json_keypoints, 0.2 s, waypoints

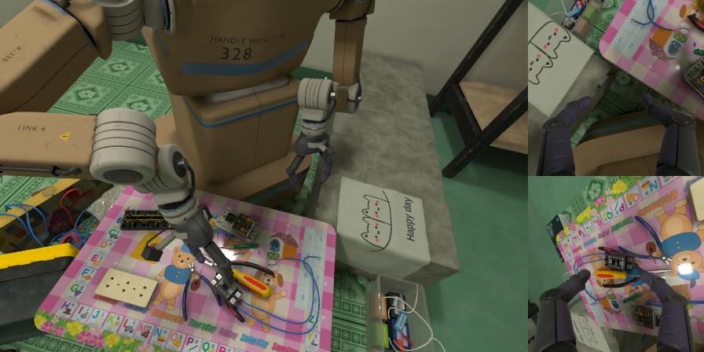R 465 -284 375, 43 13 -89, -85 -29 -45, 76, tips 0 -47 148, 0 46 148. L 377 41 352, 35 -6 -93, -18 -98 0, 72, tips 0 45 146, 0 -44 147. Camera 638 -340 890, -48 40 -78, 53 84 11
{"right": {"points": [413.1, -299.7, 481.6, 505.7, -270.7, 396.2, 424.4, -298.1, 352.9], "thumb": [0.0, -47.0, 148.1], "index": [0.0, 45.8, 148.4]}, "left": {"points": [334.6, 47.9, 464.2, 368.5, -4.5, 351.9, 384.8, 86.0, 352.2], "thumb": [0.0, 44.8, 146.3], "index": [0.0, -43.7, 147.0]}}

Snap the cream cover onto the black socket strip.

{"right": {"points": [413.4, -299.7, 481.7, 526.7, -263.9, 407.1, 403.2, -305.0, 341.8], "thumb": [0.0, -74.3, 146.1], "index": [0.0, 74.0, 147.0]}, "left": {"points": [334.5, 47.3, 464.2, 368.6, -4.8, 351.7, 384.1, 86.1, 352.0], "thumb": [0.0, 44.9, 146.2], "index": [0.0, -44.1, 147.0]}}
